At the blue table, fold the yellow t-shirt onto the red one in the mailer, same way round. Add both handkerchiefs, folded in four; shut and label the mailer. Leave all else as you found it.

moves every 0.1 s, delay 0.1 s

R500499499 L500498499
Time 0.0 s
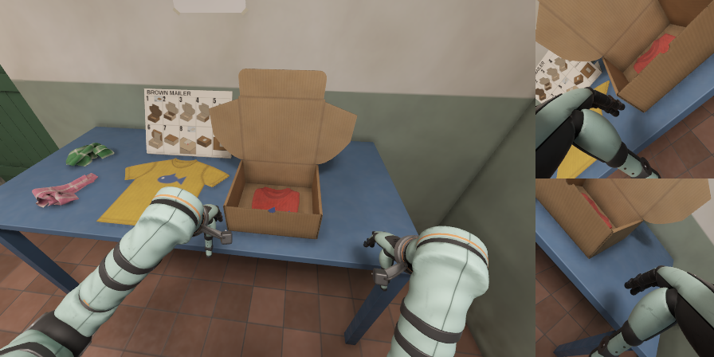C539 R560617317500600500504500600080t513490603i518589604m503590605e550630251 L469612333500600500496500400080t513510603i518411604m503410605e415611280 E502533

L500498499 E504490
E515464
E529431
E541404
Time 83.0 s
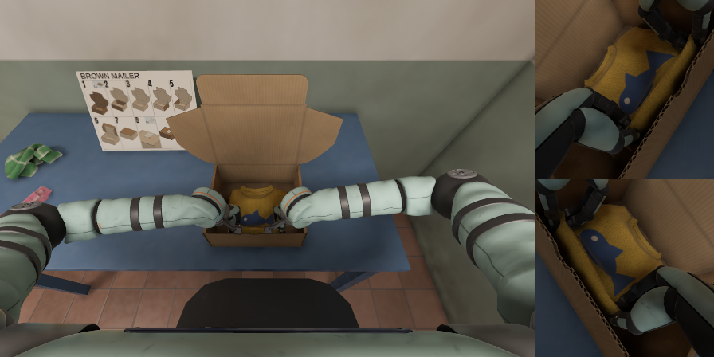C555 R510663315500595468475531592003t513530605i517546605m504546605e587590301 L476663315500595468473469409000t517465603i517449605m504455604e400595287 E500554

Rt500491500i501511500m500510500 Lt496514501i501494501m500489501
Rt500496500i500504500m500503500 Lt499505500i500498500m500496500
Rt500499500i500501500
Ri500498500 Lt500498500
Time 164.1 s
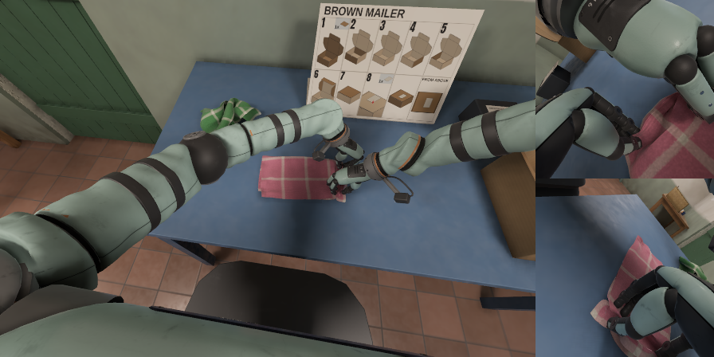C561 R547642317500600500401500515009t512526605i518550606m504547605e603539289 L554642337500600500401500514000t513472604i519462604m504459605e470585306 E509554

Rt501507499i500492499m500494499
Rt501507499i500492498m500494499
Rt500507500i500492498m500494500
Rt500505500i500497499m500495500
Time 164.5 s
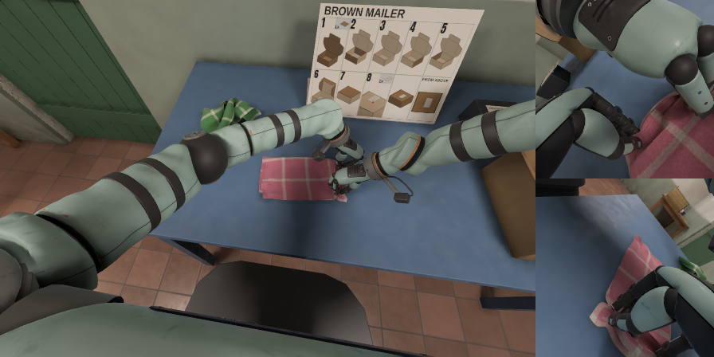C561 R547642317500600500401500515001t512530605i518545606m503542605e603539289 L555642337500600500401500514000t513472604i519462604m504459605e470585306 E509554

Rt501508498i499493498m500498499
R501502499t502516494i498488495m501494497
Rt502521492i498485494m501493496
hold
hold
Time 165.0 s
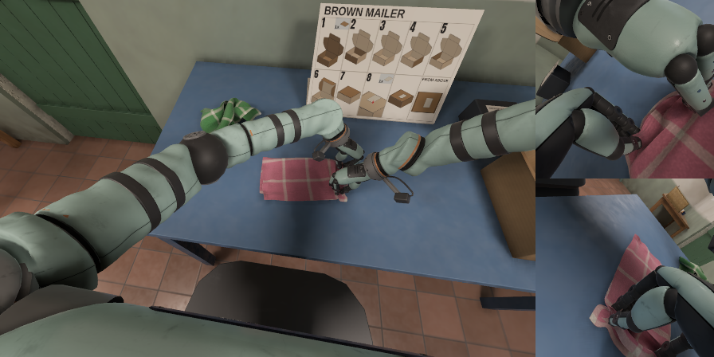C561 R547642317500600500401500515000t512531605i517543606m504541606e603538289 L554642337500600500401500514000t513472604i519462604m504459605e470585306 E509554

hold
R501501500
hold
hold
R500502499
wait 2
R500499499 L498498499
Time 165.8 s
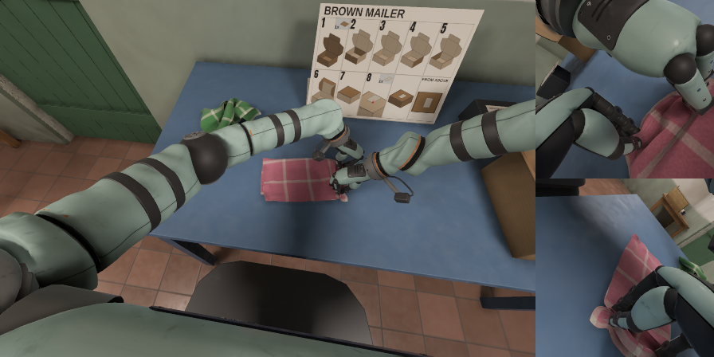C561 R547642317500600500401500515000t512530606i517542605m504541606e603538289 L554642337500600500401500514000t513472604i519462604m504459605e470585306 E509554

R499496499 L497494499
R498492499 L496489499500501500500
R496488498500499500500 L494485499
R494488498 L492484498
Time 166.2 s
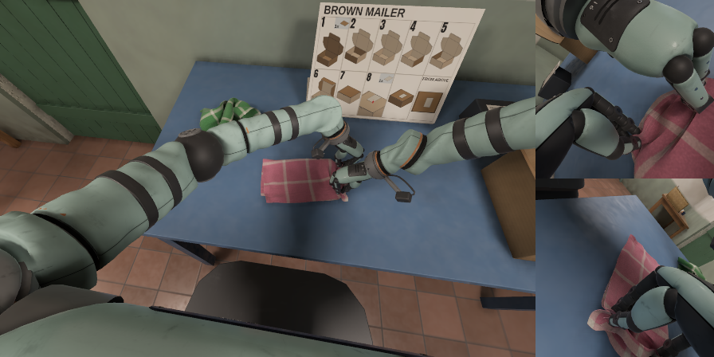C561 R547639316500600500401500515000t512530606i517541605m504541606e603537288 L553639336500600500401500515000t512472604i519462604m504461604e468585307 E509554

R493489499 L490485499
R491491499 L488487500
R490492499 L488489500
R490491500 L487489500
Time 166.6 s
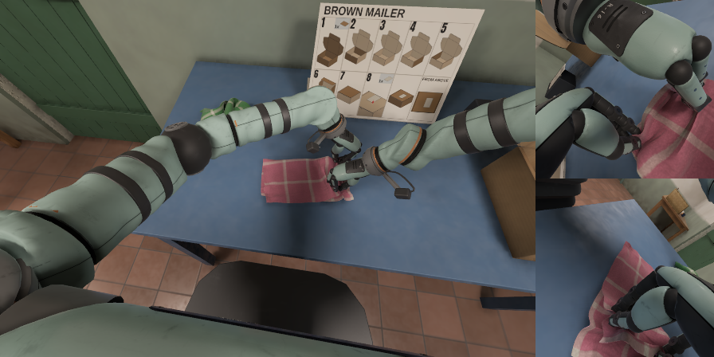C561 R544636316500600500401500514000t512530606i517541605m504541606e601533289 L549633337500600500401500515000t512472604i519462604m504461604e462583310 E509554

R491491499 L487489500
R490492499 L488488499
R490492499 L488488499
R491492499 L488489500
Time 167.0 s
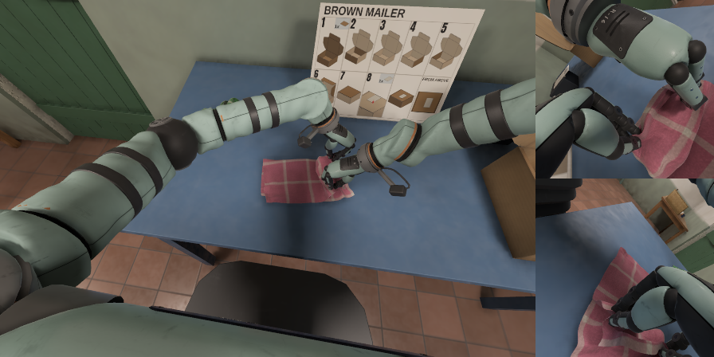C561 R540632316500600500401500514000t512530606i517541605m504541606e599530290 L544629337500600500401500515000t512472604i519462604m504461604e456583312 E509554

R492492500 L489490499
R493494499 L491492500
R495496499 L494495500
R497497499 L497496499
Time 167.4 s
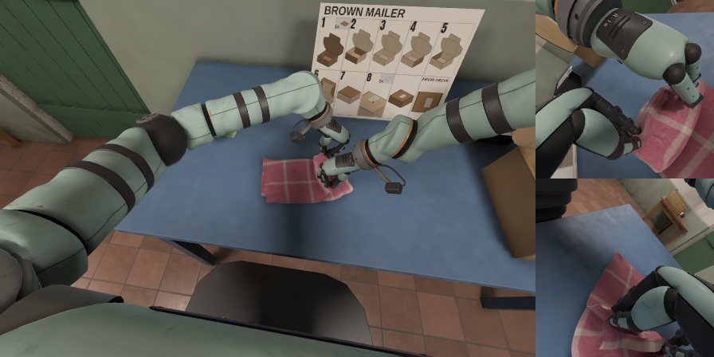C561 R537630316500600500401500514000t512530606i517541605m504541606e596528290 L540625337500600500401500515000t512472604i519462604m504461604e451581313 E509554

R499498499
hold
hold
hold
R497498499 L496498499
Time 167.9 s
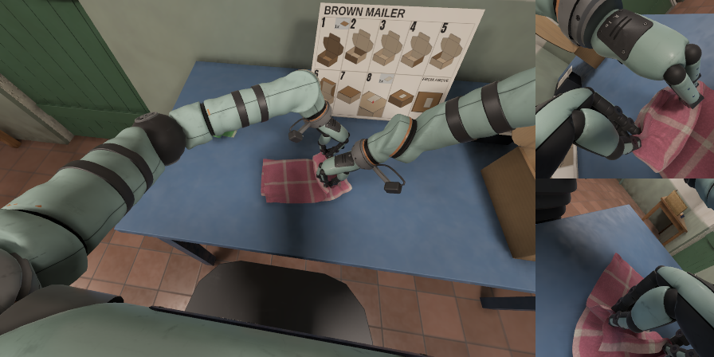C561 R537630316500600500401500514000t512530606i517541605m504541606e596527290 L540625337500600500401500515000t512472604i519462604m504461604e451581313 E509554

R495497499 L492497499
R492497499 L489496500
R490497499 L487495500
R490496499 L486495499
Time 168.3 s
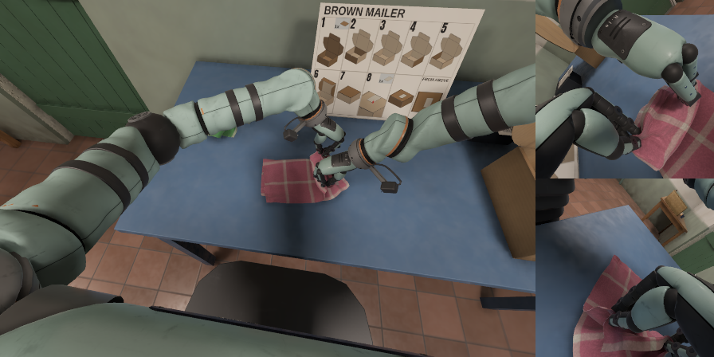C561 R534629316500600500401500514000t512530606i517541605m504541606e595527291 L536624338500600500401500515000t512472604i519462604m504461604e448581313 E509554

R490496499 L485495500
R491496500 L486495500
R491496500 L486495500
R490497499 L486495500
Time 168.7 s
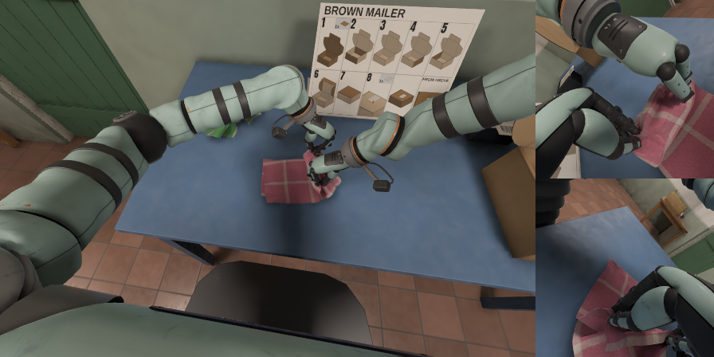C561 R530628317500600500401500514000t512530606i517541605m504541606e592526292 L530622338500600500401500515000t512472604i519461604m504461604e442581314 E509554

R490497499 L487496499
R491498499 L487498500
R491500499 L487500500
R491501499 L487502500
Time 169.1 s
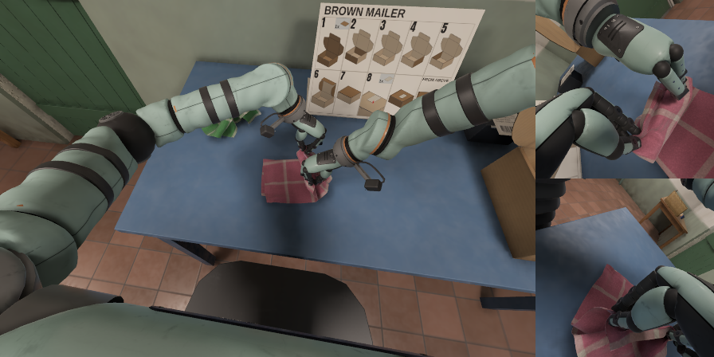C561 R526628317500600500401500514000t512530606i517541605m504541606e589526294 L524622338500600500401500515000t512472604i519461604m504461604e436581313 E509554

R491502499 L488504499
R491503499 L488506499
R491504499 L488506500
R491504499 L488506500
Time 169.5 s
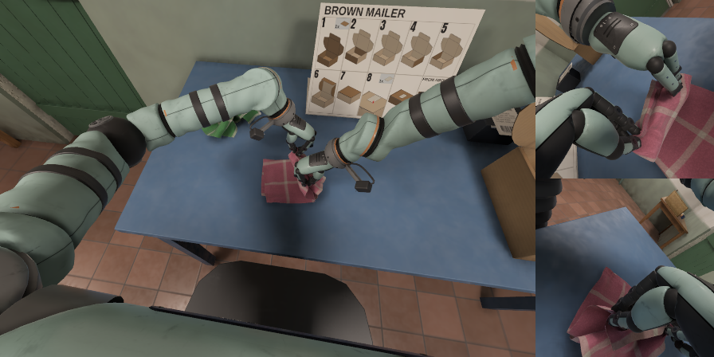C561 R522629317500600500401500514000t512530606i517541605m504541606e586527295 L519624338500600500401500515000t512472604i519461604m504461604e432582312 E509554

R492504499 L489507499
R492504499 L489507499
R491504498 L488507500
R492504498 L489507500
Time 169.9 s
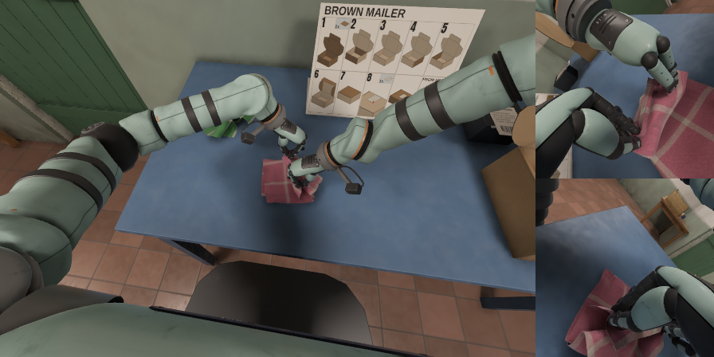C561 R518632317500600500401500514000t512530606i517541605m504541606e583530297 L514628339500600500401500515000t512471604i519461604m504461604e428584310 E509554

R492505499 L490507499
R493505499 L490508499
R494506499 L491509500
R493506499 L491509500
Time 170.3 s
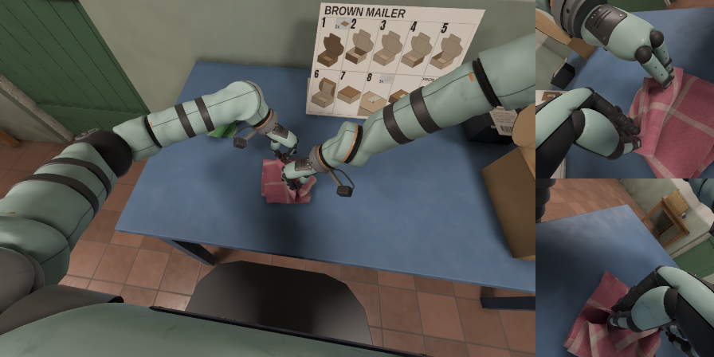C561 R515634317500600500401500514000t512530606i517541605m504541606e580532299 L510632339500600500401500515000t512471604i519461604m504461604e424586309 E509554

R493506499 L491509500
R494505498 L492508500
R495505498 L492508499
R496504499 L494506499
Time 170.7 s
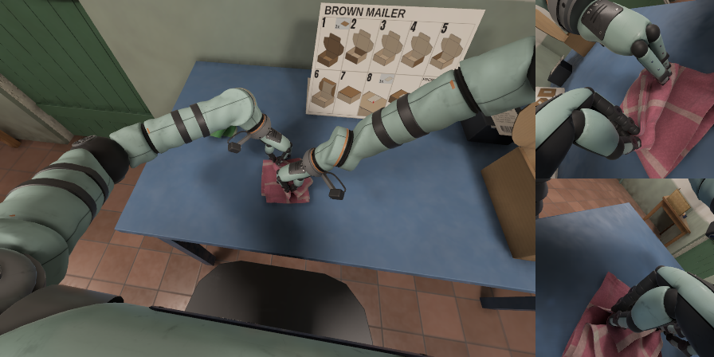C561 R512638317500600500401500514000t512531606i517541605m504541606e578536300 L506637339500600500401500515000t512472604i519461604m504461604e422588307 E509554

R497502499 L496503500
L498501500
hold
hold
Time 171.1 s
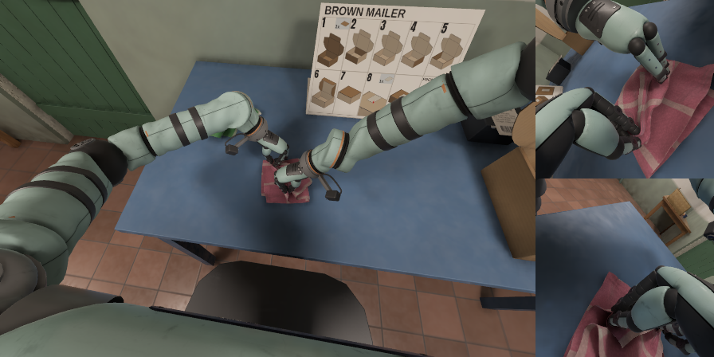C561 R511639317500600500401500514000t512531606i517541605m504541606e576537301 L504639339500600500401500515000t512472604i519461604m504461604e421589306 E509554

R499499498 L499499499
R498500499t502515495i500493497m499497498 L498500499t501495498i498502499m499497501
R498500499t501504498i501504500m499506499 L498500499t501500500i499493501m499490502
R498500499t501496499i501513501m499511499 L498500499t500504500i500485501m499486501
R499499499t501495499i500511500m500511499 Lt500505501i500484501m500488501
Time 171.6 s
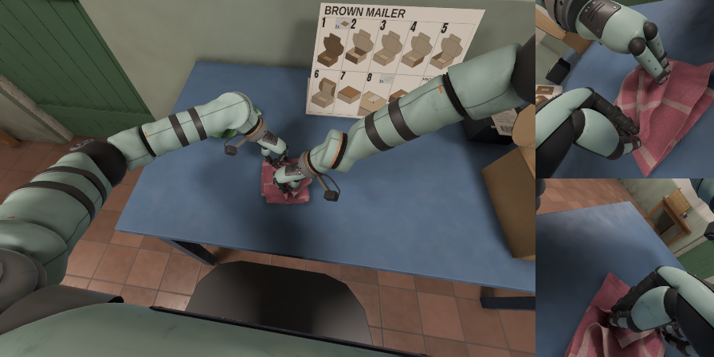C561 R510640317500600500401500514000t512530605i517541605m503542606e576538301 L504639339500600500401500515000t512471604i518459605m503458605e421589305 E509554

Ri500511499 Li499489500
Rt500497500i500505499 Lt500502500i499496500
Ri500502500
Ri500499500
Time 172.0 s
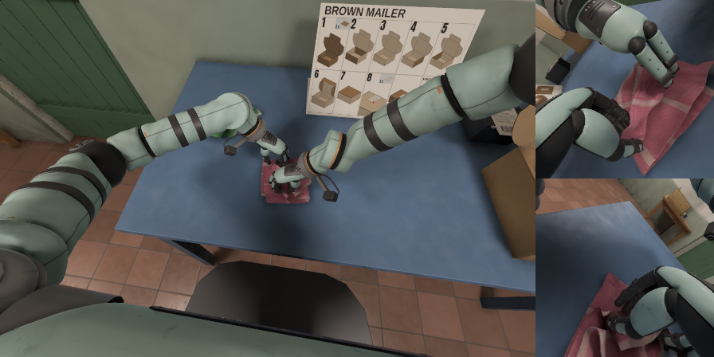C561 R510640317500600500401500514014t513526604i518553605m503553605e576538301 L503639339500600500401500515017t512476605i518445605m503446606e420589305 E509554

hold
R501498499 L501499499
R502498499 L502499499
hold
hold
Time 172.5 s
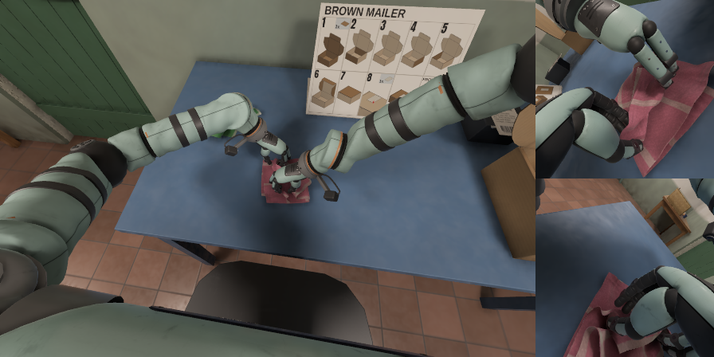C561 R510640317500600500401500514014t513526605i517552605m503553605e576538301 L504639339500600500401500515017t512476604i518445605m503446606e421590305 E509554

hold
R496499499 L498498499
R493499499 L495498499
R489499499 L491499499
R486500499 L489500499
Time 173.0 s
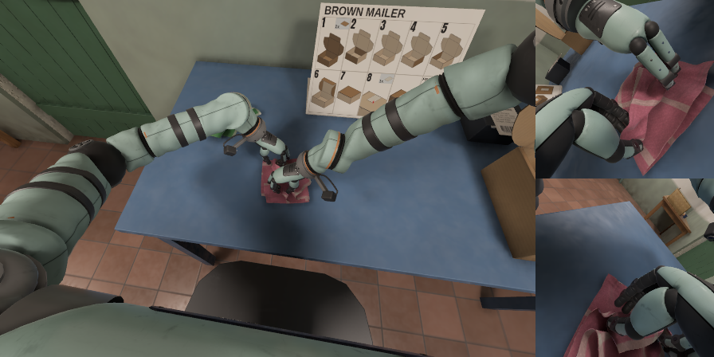C561 R509640317500600500401500514014t513526605i517552605m503553605e574538301 L503639339500600500401500515018t512476604i518445605m503446606e420589305 E509554

R486499500 L489499499
R486499500 L489499500
R486499500 L490499500
R486499499 L490498499
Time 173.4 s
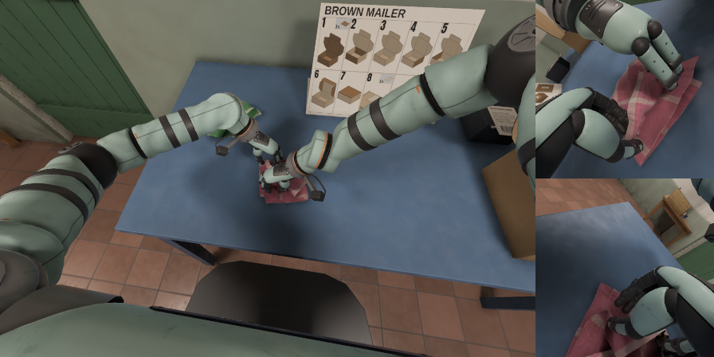C561 R502640317500600500401500514014t513526605i517552605m503553605e569539302 L498640339500600500401500515018t512476604i518445605m503446606e416589304 E509554

R486498499 L490498499
R487497500 L490498500
R489496498 L491496500
R492494497 L492494499
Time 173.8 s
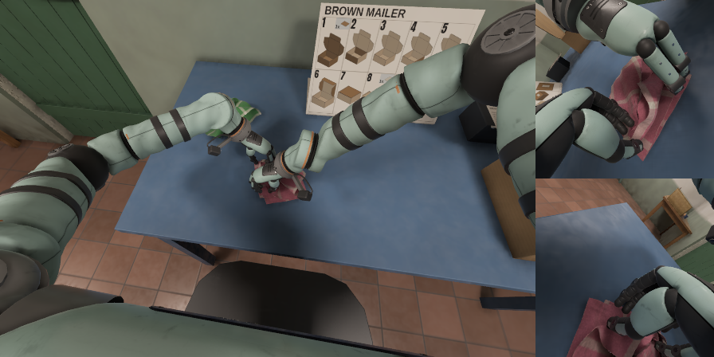C561 R496640317500600500401500514014t513526605i517552605m503553605e563539303 L493639340500600500401500515018t512476604i518445605m503446606e413589302 E509554

R496490496 L493491499
R499487495 L493488500
R501486494 L494486500
R502486494 L494485500
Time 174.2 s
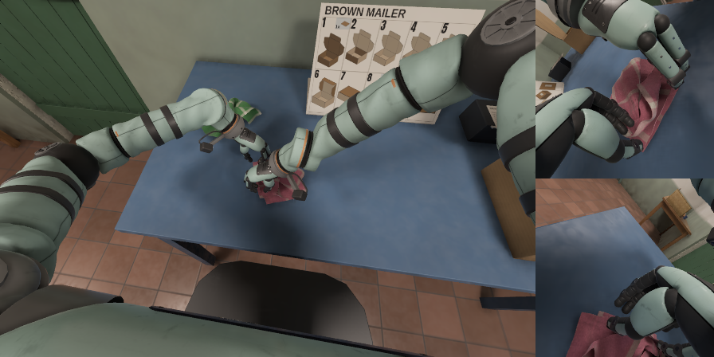C561 R494636316500600500401500514014t513526605i517552605m503553605e561536302 L490636340500600500401500515018t512476604i518445605m503446606e410587302 E509554

R502486494 L493486500
R501486495 L494486500
R501486495 L494486500
R502486494 L494486500
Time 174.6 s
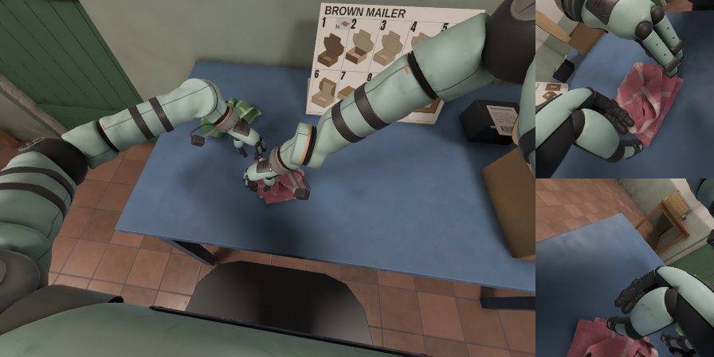C561 R494631314500600500401500514014t513526605i517552605m503553605e562530301 L487631340500600500401500515018t512476604i518445605m503446606e406583302 E509554

R502487494 L494487500
R501488495 L495488500
R501491496 L496490500
R501493497 L498493500
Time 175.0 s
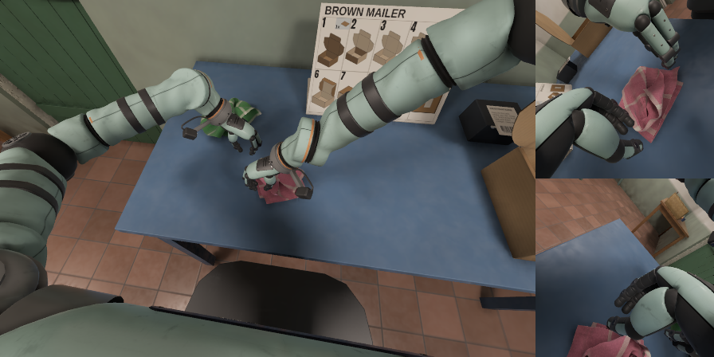C561 R494625312500600500401500514014t513526605i517552605m503553605e563525300 L484625341500600500401500515018t512476604i518445605m503446606e404580302 E509554

L499496499
L500497499
R501498499 L501498499
hold
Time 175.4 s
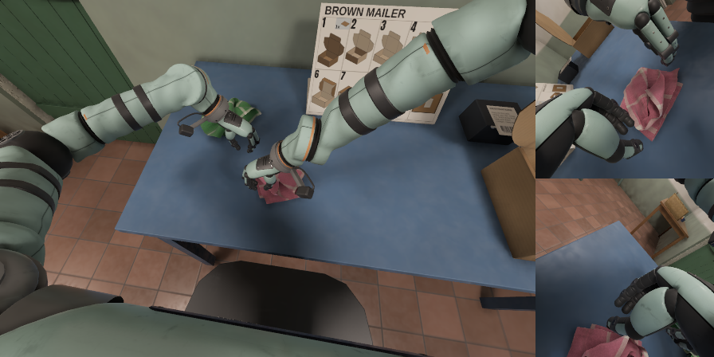C561 R494624312500600500401500514014t513526605i517552605m503553605e563524299 L483624341500600500401500515018t512476604i518445605m503446606e403579302 E509554

hold
hold
R508498497500502500500
R516498496500504500500
R523498495500506500500
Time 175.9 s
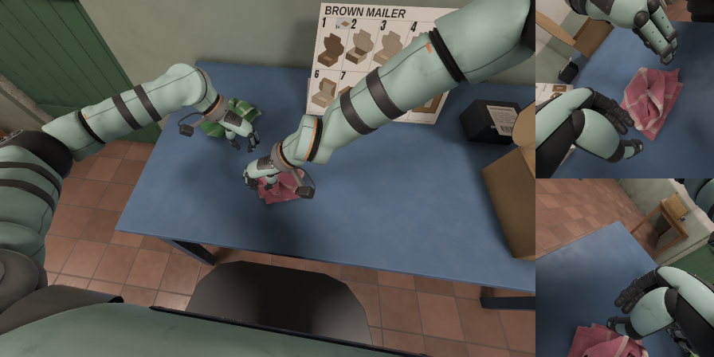C561 R496624311500600500401500515014t513526605i517552605m503553605e564523299 L483624341500600500401500515018t512476604i518445605m503446606e403579302 E509554

R528497494500507500500
R530497494500508500500
R530497494500508500500
R530497493500508499500
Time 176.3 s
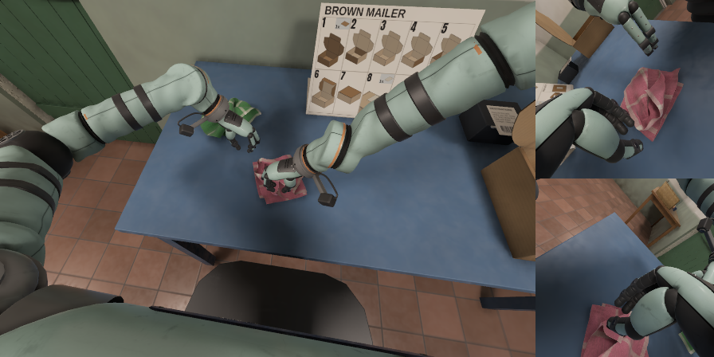C561 R507623309500600500403500526014t513526605i517552605m503553605e576523297 L483624341500600500401500515018t512476604i518445605m503446606e403579302 E509554

R529497493500508499500e525496490
R529497494500508500500e525498489
R530497494500508500500
R530497494500507500500
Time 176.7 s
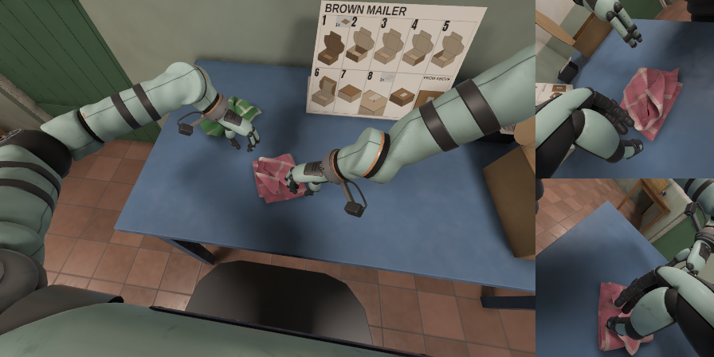C561 R520622307500600500407500538014t513526605i517552605m503553605e589522292 L483623341500600500401500515018t512476604i518445605m503446606e403579302 E509554

R529499493500507500500
R527498494500507499500
R525497495500507499500
R519497496500506500500
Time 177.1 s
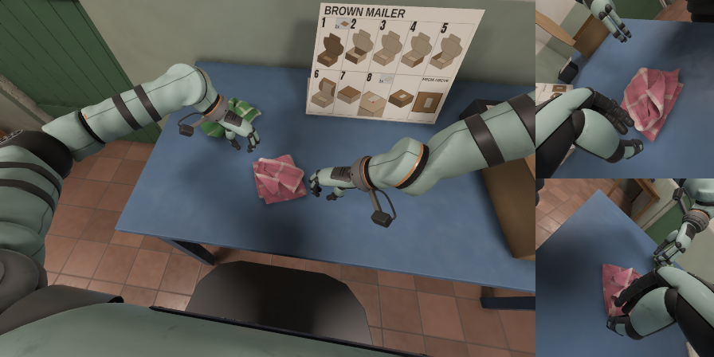C561 R533622305500600500412500548014t513526605i517552605m503553605e601522286 L483624341500600500401500515018t512476604i518445605m503446606e403579302 E509554

R513498496499504500500
R507499498
hold
hold
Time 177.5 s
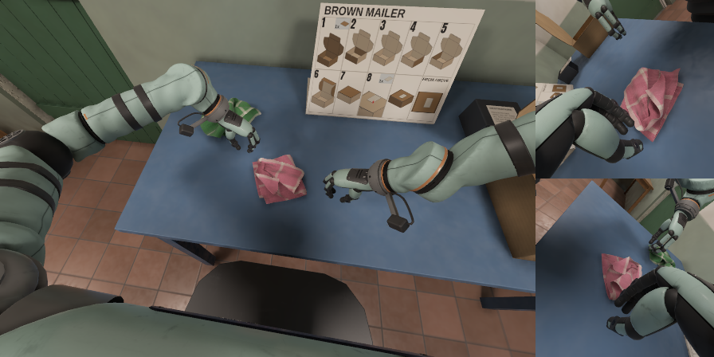C561 R539621304500600500416500553014t513526605i517552605m503553605e606522281 L483624341500600500401500515018t512476604i518445605m503446606e403579302 E509554

hold
L501500494500497498500t500502500i500498500m500498500
L502500488501493496500
L503501482502490494500i500499500
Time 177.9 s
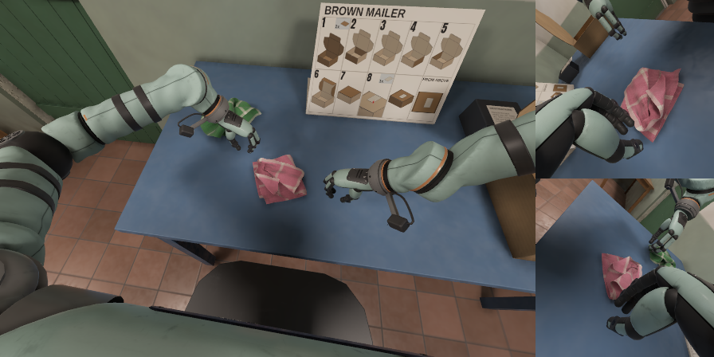C561 R539621304500600500415500553014t513526605i517552605m503553605e606522281 L483624340501600500401501513018t512476604i518445605m503445606e402579301 E509554

L503502479502489493500
L504502478503488492500
L504502478503488491500
L504502477502488491500
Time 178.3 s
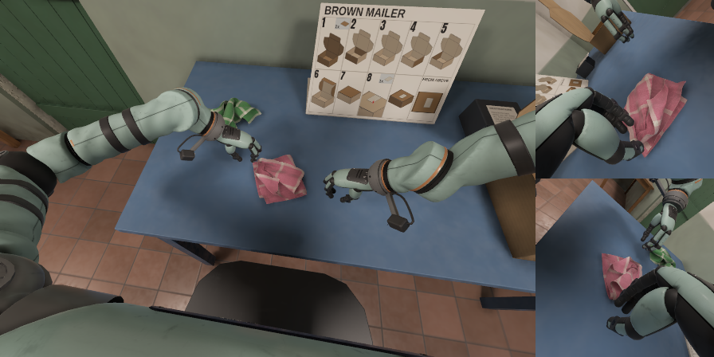C561 R539621304500600500415500553014t513526605i517552605m503553605e606522281 L485625332511599505401511497021t512478604i518444605m503444606e395583294 E509554

L504502477502488492500
L505502478503488492500
L505503477503488492500
L505503477502488492500
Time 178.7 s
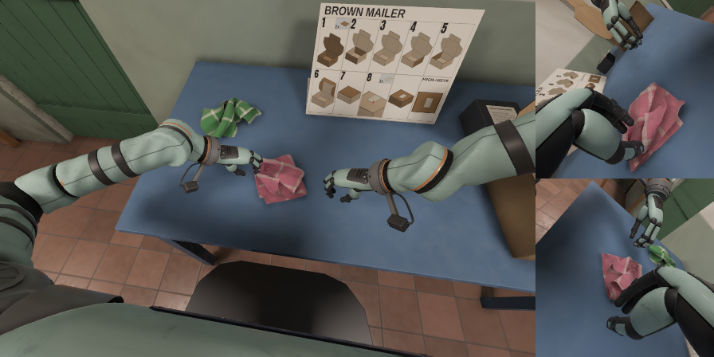C561 R539621304500600500415500553014t513526605i517552605m503553605e606522281 L487627323522597512405524479021t512478604i518444605m503444606e390590282 E509554

L504502478502488491500
L504502477503487491500
L505503477503487492500
L505503478503488492500
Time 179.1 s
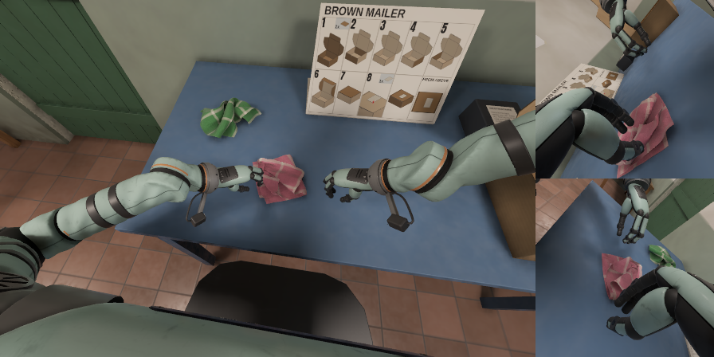C561 R539621304500600500415500553014t513526605i517552605m503553605e606522281 L489628313532593520415537462021t512478604i518444605m503444606e390603265 E509554

L505503479503488493500
L505507484503488493500
L506511490502490494500
L507516497502493495500
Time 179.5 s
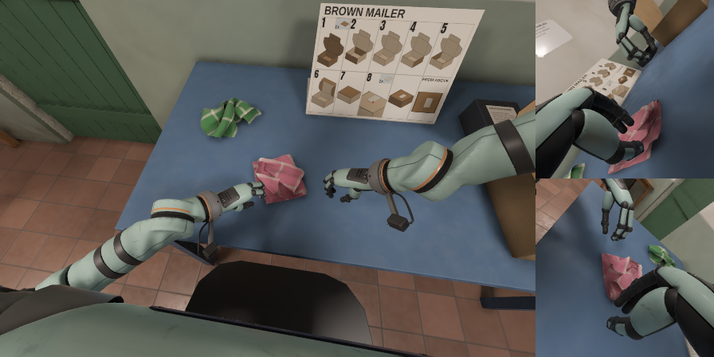C561 R539621304500600500415500553014t513526605i517552605m503553605e606522282 L492630306538587530429548449021t512478604i518444605m503444606e397614242 E509554

L508519503502494496500
L506515505501496497500
L504510503501497499500
hold
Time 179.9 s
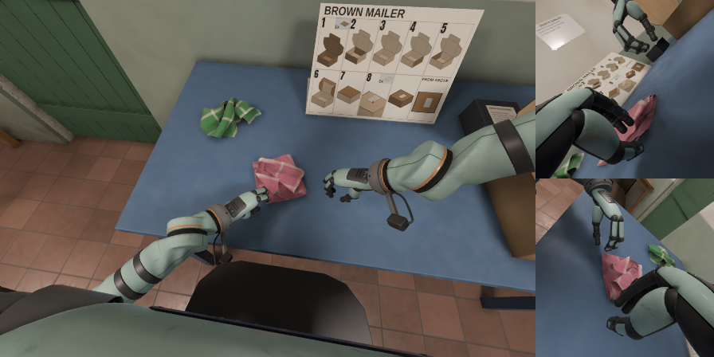C561 R539621304500600500415500553014t513526605i517552605m503553605e606522282 L495638307540584536437554444021t512478604i518444605m503444606e405619233 E509554

L500500499
hold
hold
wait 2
L500499500
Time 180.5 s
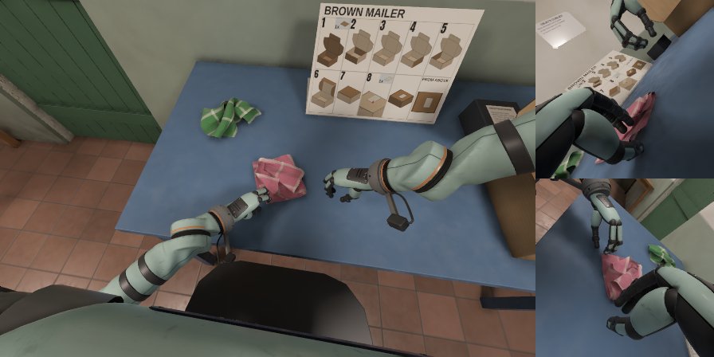C561 R539621304500600500415500553014t513526605i517552605m503553605e606522282 L495639307540584537438554443021t512478604i518444605m503444606e407619231 E509554

hold
hold
hold
L500499500500500499500
L502500502
